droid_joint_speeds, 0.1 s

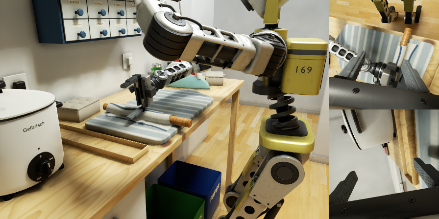R joints 71 6 -89 78 -48 10 28, 467 235 113, 15 97 -18, -3 -17 -98, 110. L joints 107 52 -71 100 132 -106 56, 352 172 302, -22 -38 -90, 11 91 -41, 70. Torso joints 427. Base. Camera 32 974 380, 35 -87 -33, -93 -37 -1

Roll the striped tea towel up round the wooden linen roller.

[0.25, 0.15, -0.11, 0.22, 0.08, -0.07, 0.18, 0.00, 0.00, 0.00, 0.00, 0.00, 0.00, 0.00, 0.00, 0.36, 0.000, 0.000, 0.000, 0.00]
